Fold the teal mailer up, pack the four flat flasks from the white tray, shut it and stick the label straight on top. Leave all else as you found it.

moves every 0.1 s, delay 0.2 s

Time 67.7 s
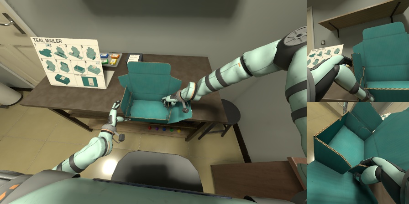C557 R525635330506600497413507549013t516547599i523554604m502591604e579530302 L464619315552556564538552424081t512512603i518411604m503410605e392605223 E506550

L500500508507516504500i500513500m500512500
L503500501507515504500t500489503i500503501m501500500
L505500497508515503500m500496500
L506500497509515503500t499484502i501504501m500499500
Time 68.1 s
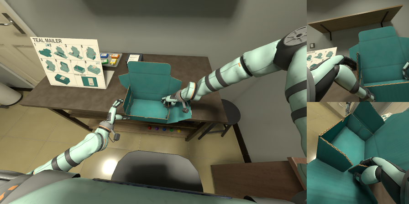C557 R525635330506600497413507549015t516547599i523554604m502595604e579530302 L464619317561554558522559422077t514511603i517421605m503422605e387601227 E506550

L506501497508513506500
L506501497506511508500
L506501497507512508500
L506501497508512508500
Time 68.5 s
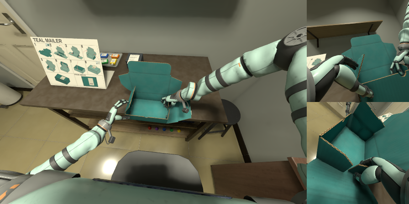C557 R525635330506600497413507549015t516547599i523555604m502595604e579530302 L466619315569552550501568427069t514502605i516420606m503421605e387600224 E506550

L505501497506510508500
L505501498503507509500i501505500m500502500
L508500500499504511500
L508499501495502512500t498497500i501505500e556554449
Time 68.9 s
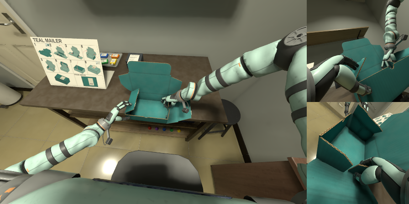C557 R525635330506600497413507549015t516547599i523555604m502595604e579530302 L468620313570556544481574435063t514497605i517421606m503422605e380593234 E506550

L503501501493501514500t499495500m500502500e560548459
L500504502491500517500i500503500
L501505503491501517500t500496500i500504500m500503500
L500506504491502516500t499496500i499504500m500504500
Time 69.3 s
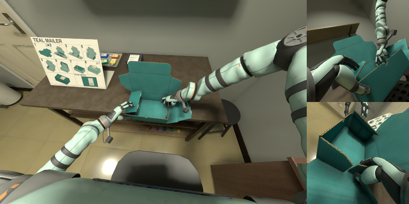C557 R525636330506600497413507549015t516547599i523555604m503595604e579530302 L470622313558573536463563431058t514494605i518425606m503423605e400611220 E506550

L500506501491504516500i500502500m500503500
L500505498491505516500t498496499i500503500m500504500
L498503496495510513500m500504500e485493523
L496502494499515508500t499496499m500506500
